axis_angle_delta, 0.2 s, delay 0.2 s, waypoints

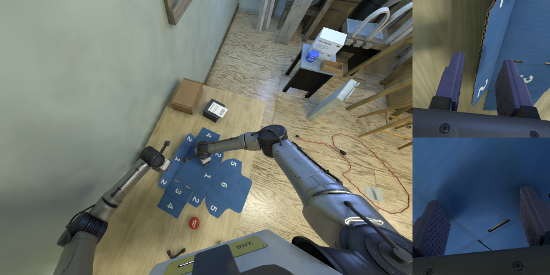R 403 -36 22, -3 9 -100, 96 29 0, 76. L 402 173 98, -7 -8 -99, -68 -73 11, 36. Base. Camera 214 -14 874, 35 -9 -93, -25 -97 0

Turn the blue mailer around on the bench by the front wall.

right position: 0.1 0.1 8.4; rotation: 0.82 0.22 -0.53 0.7
left position: -0.8 -0.5 -4.3; rotation: -0.73 0.68 0.05 17.0; gripper: 2.4
base: 0.0 0.0 0.0
